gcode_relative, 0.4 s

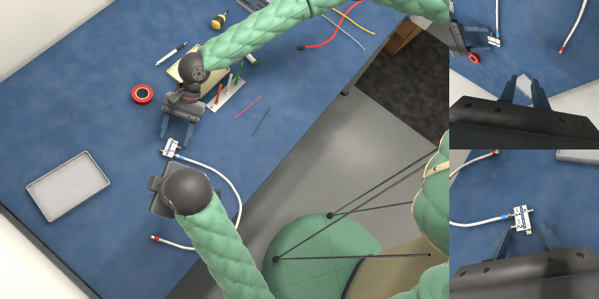R 728 148 19, -18 64 -74, 96 27 0, 59. L 641 344 187, 40 -12 -91, -25 94 -23, 30. Camera 457 593 1112, 11 -41 -90, -83 -54 14

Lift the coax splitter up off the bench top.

T1 G91 G1 X-0.4 Y0.4 Z-0.3 A-0.1 B-0.4 C0.4 S0.0
